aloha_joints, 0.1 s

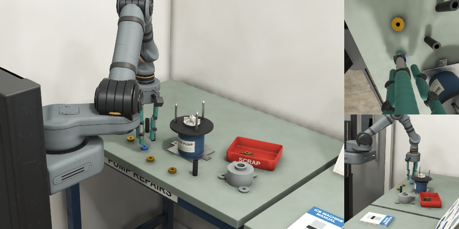R joints 36 -73 42 107 -9 36 -93, 480 128 50, -1 0 -100, 87 50 -1, 39. Torso joints 820. Base. Camera -686 -1116 912, 66 63 -42, 70 -72 2
[0.628, -1.267, 0.734, 1.866, -0.153, 0.636, -1.627, 0.30, 0.820, 0.000, 0.000, 0.000]

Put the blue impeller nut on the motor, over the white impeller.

[0.630, -1.266, 0.750, 1.862, -0.147, 0.621, -1.627, 0.30, 0.819, 0.000, 0.000, 0.000]
